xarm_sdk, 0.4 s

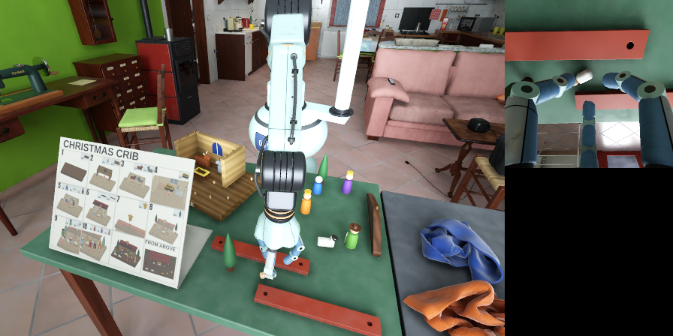R 544 270 56, -1 -1 -100, 29 96 -1, 40, tips 0 -28 147, 24 14 146, -24 14 146. Base. Camera 899 433 559, -71 -45 -54, -54 84 0
arm.set_servo_cartesian([543.7, 269.6, 56.3, -179.5, -0.2, 163.0])
arm.set_gripper_position(239)
arm.move_thumb(0.0, -27.7, 147.1)
arm.move_index(24.4, 13.6, 146.2)
arm.move_middle(-24.5, 14.2, 146.1)
base.move(0.0, 0.0, 0.0)

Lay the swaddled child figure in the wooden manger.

arm.set_servo_cartesian([542.8, 266.5, 36.7, -180.1, -0.1, 162.5])
arm.set_gripper_position(240)
arm.move_index(24.5, 13.6, 146.1)
arm.move_middle(-25.0, 14.6, 146.7)
base.move(-0.2, 0.1, 0.0)
